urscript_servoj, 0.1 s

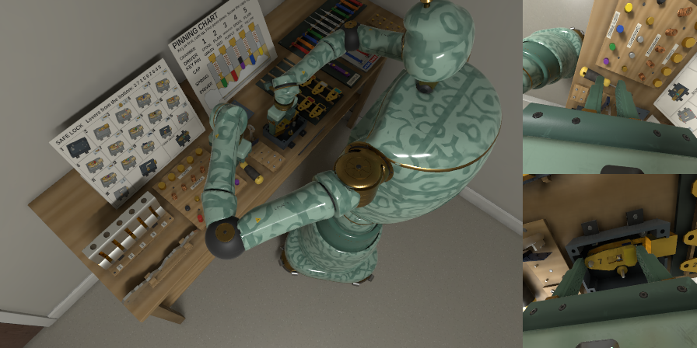R joints 76 9 -94 92 -142 102 54, 402 18 906, 1 -1 -100, -1 -100 1, 79. L joints 85 69 -79 124 125 -114 12, 380 304 1048, 0 0 -100, 99 16 0, 20. Torso joints 379. Base. Camera 28 653 1950, 25 -37 -89, -78 -63 4
servoj([1.3205, 0.1581, -1.6353, 1.6101, -2.4798, 1.7871, 0.9384]) # right
rq_move(72) # right
servoj([1.4891, 1.2017, -1.3824, 2.1702, 2.1892, -1.9956, 0.2118]) # left
rq_move(209) # left
set_torso([0.379])
set_base([0.000, 0.000, 0.0000])

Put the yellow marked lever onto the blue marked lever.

servoj([1.2937, 0.1551, -1.6471, 1.5915, -2.4948, 1.7612, 0.9436]) # right
rq_move(93) # right
